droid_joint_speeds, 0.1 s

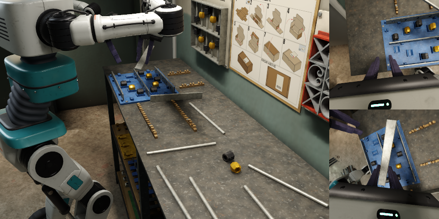R joints 94 36 -89 99 -77 75 26, 463 -65 142, 0 34 -94, 59 -76 -27, 29. L joints 99 52 -106 116 -103 62 43, 491 178 86, 33 -17 -93, -41 -91 2, 36. Torso joints 331. Base. Camera -365 -1151 552, 59 68 -43, 75 -67 -2

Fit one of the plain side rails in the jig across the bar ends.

[-0.20, 0.44, 0.17, 0.75, 0.17, -0.58, 1.12, 0.99, 0.02, 0.17, 0.36, -0.07, 0.96, -0.05, -0.12, 0.82, 0.000, 0.000, 0.000, 0.00]
